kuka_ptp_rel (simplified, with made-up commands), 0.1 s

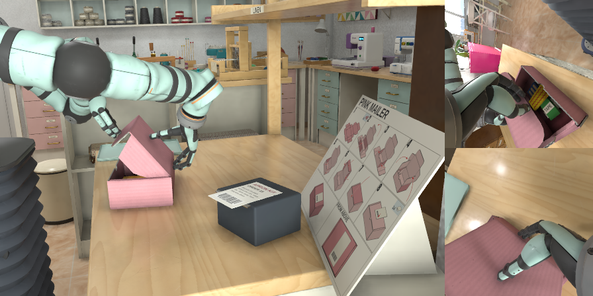R joints 79 29 -75 60 139 -87 77, 495 0 876, -78 44 -45, 55 14 -82, 80, tips 12 -7 104, 18 85 106, 3 86 105. L joints 42 25 -39 133 79 -119 15, 379 30 927, 46 17 -87, -1 98 19, 15, tips 12 -25 104, 18 -53 106, 4 -52 104. Torso joints 241. Base. Camera 458 -1001 1142, 17 95 -26, 98 -18 -3

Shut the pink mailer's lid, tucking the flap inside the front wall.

R: PTP_REL {A1 -0.07, A2 1.03, A3 -0.30, A4 2.53, A5 -2.49, A6 2.12, A7 0.46}
R: GRIP(79.7)
L: PTP_REL {A1 -0.11, A2 0.01, A3 0.13, A4 -1.45, A5 1.24, A6 0.68, A7 -0.40}
L: GRIP(17.2)
L: SET_middle({middle_x 0.1, middle_y -1.0, middle_z 0.3})
